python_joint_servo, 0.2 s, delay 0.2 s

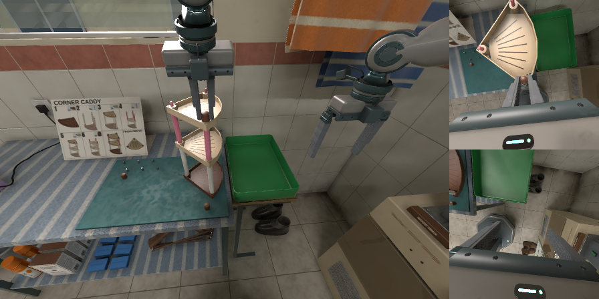R joints -22 131 25 119 123 -71 40, 476 -370 267, 0 0 -100, 0 -100 0, 128. L joints 134 17 -102 104 117 -81 81, 532 7 379, 25 0 -97, -1 -100 0, 20. Torso joints 668. Base. Camera 139 -9 583, 76 -7 -64, -9 -100 0
right.servo_j([-0.380, 2.285, 0.429, 2.072, 2.144, -1.231, 0.692])
right.gripper.move(0.128)
left.servo_j([2.333, 0.301, -1.784, 1.811, 2.035, -1.416, 1.416])
left.gripper.move(0.020)
torso.move(0.668)
base.move(0.000, 0.000, 0.000)

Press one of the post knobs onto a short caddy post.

left.servo_j([2.327, 0.301, -1.787, 1.821, 2.028, -1.409, 1.424])
left.gripper.move(0.035)
